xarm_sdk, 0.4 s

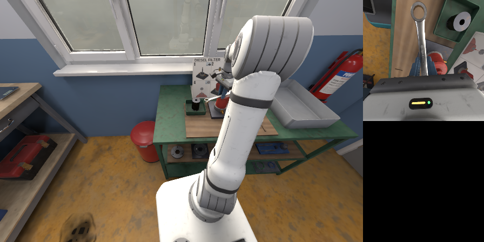R 499 -231 205, 0 -1 -100, 98 19 -1, 17. Camera -1 131 640, 63 -16 -76, -24 -97 0
arm.set_servo_cartesian([499.2, -230.9, 205.1, -179.7, 0.4, 101.0])
arm.set_gripper_position(133)

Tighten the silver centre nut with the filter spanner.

arm.set_servo_cartesian([523.3, -195.7, 207.1, -180.2, 0.2, 104.7])
arm.set_gripper_position(1)
